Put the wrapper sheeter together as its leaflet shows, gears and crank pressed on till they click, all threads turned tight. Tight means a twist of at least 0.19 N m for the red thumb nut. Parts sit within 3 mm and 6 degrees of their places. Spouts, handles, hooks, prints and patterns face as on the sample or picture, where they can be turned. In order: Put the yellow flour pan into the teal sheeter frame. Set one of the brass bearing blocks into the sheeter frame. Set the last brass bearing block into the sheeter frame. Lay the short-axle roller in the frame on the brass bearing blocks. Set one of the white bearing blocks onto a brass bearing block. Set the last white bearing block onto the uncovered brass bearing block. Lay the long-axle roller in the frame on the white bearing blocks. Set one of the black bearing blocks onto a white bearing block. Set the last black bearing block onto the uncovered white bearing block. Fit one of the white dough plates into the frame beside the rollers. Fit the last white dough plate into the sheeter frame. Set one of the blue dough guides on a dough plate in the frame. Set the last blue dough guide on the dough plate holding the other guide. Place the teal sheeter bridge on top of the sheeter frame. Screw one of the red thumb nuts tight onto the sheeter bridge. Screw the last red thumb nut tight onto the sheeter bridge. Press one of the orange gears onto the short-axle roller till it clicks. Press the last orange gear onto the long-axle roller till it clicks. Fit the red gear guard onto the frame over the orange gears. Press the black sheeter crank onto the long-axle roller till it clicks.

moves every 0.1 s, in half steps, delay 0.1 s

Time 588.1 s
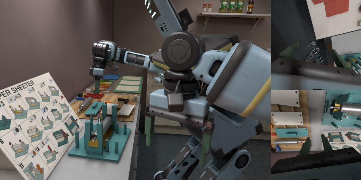C515 R452571494488599500511501401037e477530568 L526558344500600500414500551110e592534319

R483510550496538505500
R483512550496538503500
R483512550496536503500
R485512550494536504500
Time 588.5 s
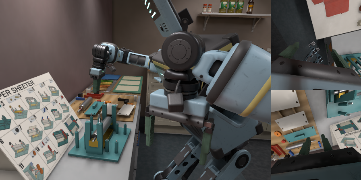C515 R449573505486599500483498402037e483532576 L526558344500600500414500551110e592534319

R485510550494536504500
R485510550494536504500
R483510550494536504500
R483512550494536504500
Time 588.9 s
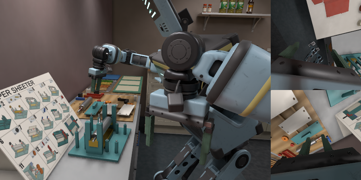C515 R445576516483599500457493410037e490534584 L526558344500600500414500551110e592534319

R483512550494538504500
R485510550494538504500
R485510550494536504500
R483510550494536504500
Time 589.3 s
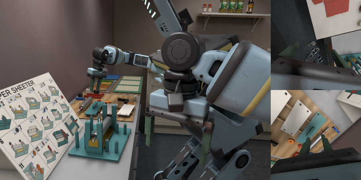C515 R442578527481598500434487426037e497536589 L526558344500600500414500551110e592534319

R483512550494536504500
R483512550492536503500
R485510550491536505500
R485510550493536506500
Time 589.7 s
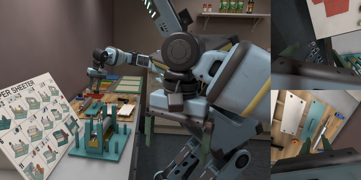C515 R438581539478598500415481451037e504537595 L526558344500600500414500551110e592534319

R485510550492536503500
R484510548491536505500
R483510550491536505500
R483512550492534503500
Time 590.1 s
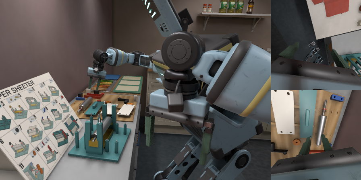C515 R434583550475597501406476477037e510538598 L526558344500600500414500551110e592534319

R483512550491536505500
R483512550491536505500
R485510550489536504500
R485510550489536504500
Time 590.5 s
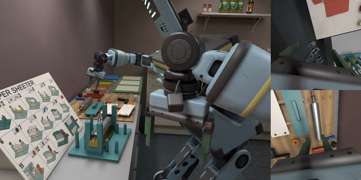C515 R431586560473596501404473502037e513538599 L526558344500600500414500551110e592534319

R485510550489534504500
R483512550489534504500
R483510550489536504500
R483510550489536504500
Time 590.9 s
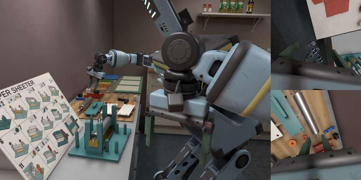C515 R427588572470595500410472533037e516538600 L526558344500600500414500551110e592534319

R485510550489536504500
R485512550489534504500
R483510550489534504500
R484510548489534504500
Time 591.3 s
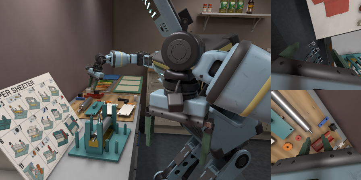C515 R424590582468595500421473555037e517538601 L526558344500600500414500551110e592534319

R484512548489536504500
R483512550488536503500
R483510550487534505500
R485510550487534505500
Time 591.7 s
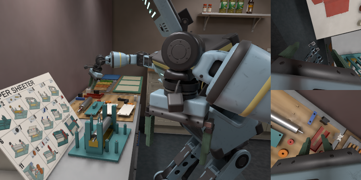C515 R421593593466594501439477576037e516539601 L526558344500600500414500551110e592534319

R485510550488534503500
R483510550488534503500
R483510550487534505500
R483512550487534505500
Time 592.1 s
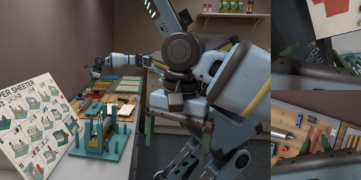C515 R417595605463593500465486592037e514540600 L526558344500600500414500551110e592534319

R485512550487536505500
R483510550488534503500
R485508546489530504500e478500490 Le500502500
R489508537489526504500
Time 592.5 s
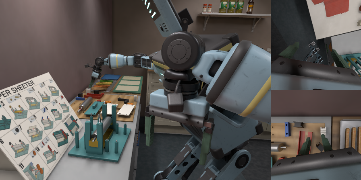C515 R414597615461592500487494599037e511541598 L526558344500600500414500551110e592534319

R494502522495516502500
R498502508
hold
hold
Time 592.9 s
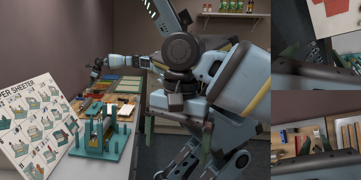C515 R412598620460592501499498600037e508541597 L526558344500600500414500551110e592534319

R497502505497504501500
R495502511497508501500
R497502507
hold
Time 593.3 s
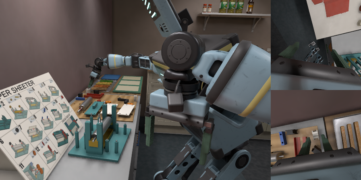C515 R411599621460592502503500600037e507541596 L526558344500600500414500551110e592534319

hold
R498506499
R496516500499500502500
R492526498
R489530499
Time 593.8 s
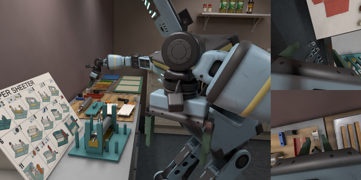C515 R411600621459591501503500600037e506542596 L526558344500600500414500551110e592534319

R487526498
R492518498
R496506500502500501500
R500502500
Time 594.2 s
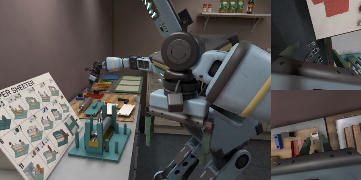C515 R409606621459591501503500600037e503544594 L526558344500600500414500551110e592534319

hold
R500500500500500500477
hold
hold
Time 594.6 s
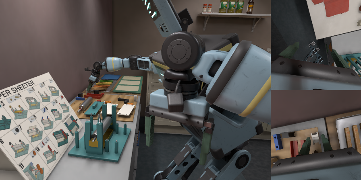C515 R409606621459591502503499600025e503544594 L526558344500600500414500551110e592534319

hold
hold
R500500500500500500491
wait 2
R501492498
R503482495
R509470482
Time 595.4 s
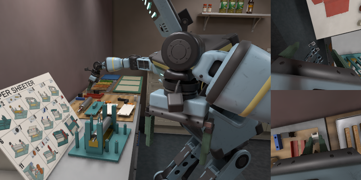C515 R409605621459591502503499600020e504543594 L526558344500600500414500551110e592534319

R516462466
R526460441
R533462421498502499500
R539466408
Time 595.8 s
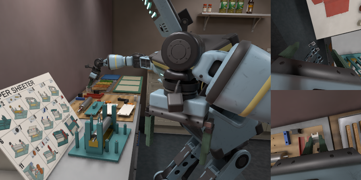C515 R412598613458591502503499600020e511541598 L526558344500600500414500551110e592534319

R542470402498502499500
R540470402500504500500
R542472402
R540470402499502497500
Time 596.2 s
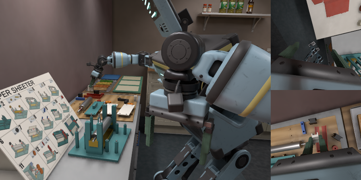C515 R421591593458591503505499600020e520538602 L526558344500600500414500551110e592534319

R540472402499502497500
R541472400
R543470401498502499500
R540470402
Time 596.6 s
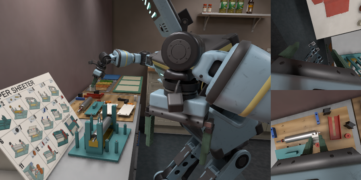C515 R430584571459591503507499600020e522537603 L526558344500600500414500551110e592534319

R540470402500502500500
R540472402501502498500
R540472402501502498500e452496480 Le500502500
R539470403498502499500
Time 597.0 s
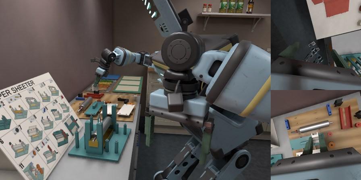C515 R439578550459591504509499600020e517537601 L526558344500600500414500551110e592534319

R541466400500504500500
R543470401
R540472402498502499500e426482452
R539472403498502499500e424474442
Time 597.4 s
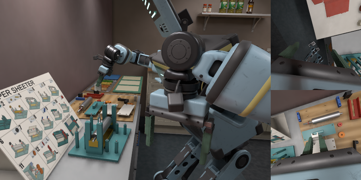C515 R449570526459591505511499599020e499534591 L526558344500600500414500551110e592534319

R540470402
R540470402500502500500
R540470402
R540474402498502499500e440444407
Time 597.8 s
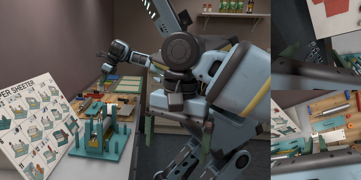C515 R456564507459591505512500599020e486530579 L526558344500600500414500551110e592534319

R540476402498504499500e455420403
R541480400e465418397
R540490402500502500500e472432396
R535502412500502500500e476456400
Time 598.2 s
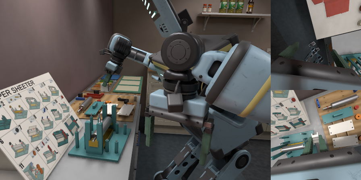C515 R466559482459591506515500599020e474512552 L526558344500600500414500551110e592534319

R531518426
R522532449
R512540470498500499500
R506536487
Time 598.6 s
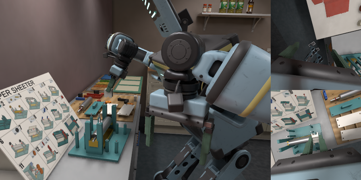C515 R472563469459591507516499599020e470510539 L526558344500600500414500551110e592534319

R502526496
R500514500
hold
hold
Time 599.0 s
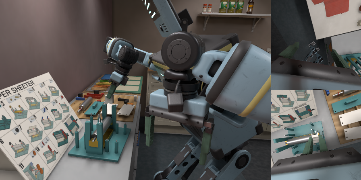C515 R473569467460591506516500599020e469514536 L526558344500600500414500551110e592534319

hold
R499502502
R499508502
R502516501
R502522501
R500534500
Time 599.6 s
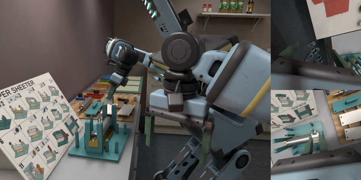C515 R473570467460591506516500599020e468515537 L526558344500600500414500551110e592534319

R500548500e494520495
R500556500
R500556500
R500550500
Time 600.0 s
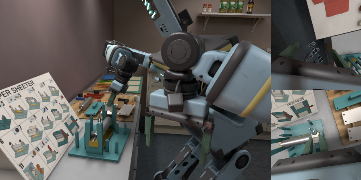C515 R473581467459591506516500599020e467521535 L526558344500600500414500551110e592534319

R500542500
R500526500
R500512500
R500504500
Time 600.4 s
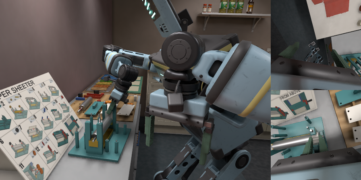C515 R473589467460591506516500599020e466525534 L526558344500600500414500551110e592534319

hold
hold
R500502500500502500510
R500502500500502500506
R500502500500500500500
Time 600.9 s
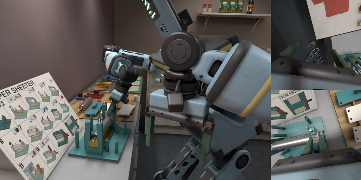C515 R473589467459591507516500599027e466525534 L526558344500600500414500551110e592534319

R500500500
hold
hold
hold
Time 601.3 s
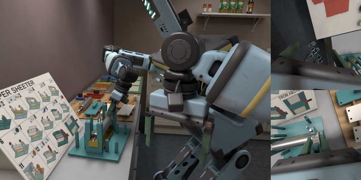C515 R473589467459591507516500599026e466525534 L526558344500600500414500551110e592534319

hold
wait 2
R500488500
R500474500
R500454500e507470503
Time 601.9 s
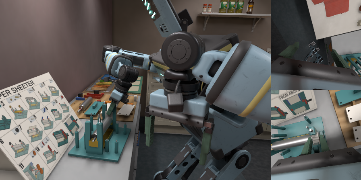C515 R473588467459591507516500599026e466524534 L526558344500600500414500551110e592534319

R501440503500500500511e511456510
R505434513499504497500e512458526
R508436526496508494500
R512454545493514488500
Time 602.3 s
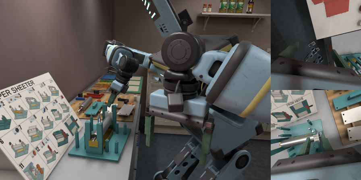C515 R473577469460591507517500599037e468517537 L526558344500600500414500551110e592534319

R514474564491520482500
R513492579490524480500
R511504585491526478500
R505516588491526478500
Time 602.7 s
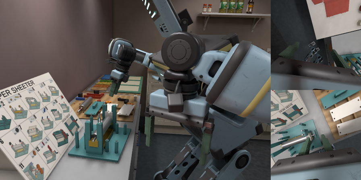C515 R476570481472596505531504595037e473517554 L526558344500600500414500551110e592534319

R500522589492528479500
R498526590494528480500e565532597
R496526593493528481500
R495526595494530484500
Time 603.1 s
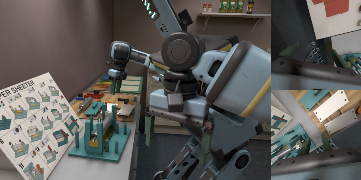C515 R476575504490599502553503585037e489527582 L526558344500600500414500551110e592534319

R494528597497532488500
R493528599498530490500
R493526599498530495500
R499526597501532498500
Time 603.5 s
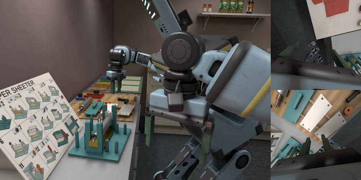C515 R475580522499600500569501573037e504533594 L526558344500600500414500551110e592534319

R506526596503532499500
R519526591500530500500
R531526588500530500500
R548528587502532501500e614524521 Le500498500
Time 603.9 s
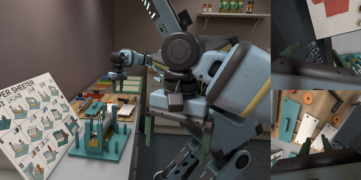C515 R477587546500600499585500552037e531539605 L526558344500600500414500551110e592534319

R556528584502532501500
R559526581500532500500
R558526583501532498500
R558526583500530500500e611516484
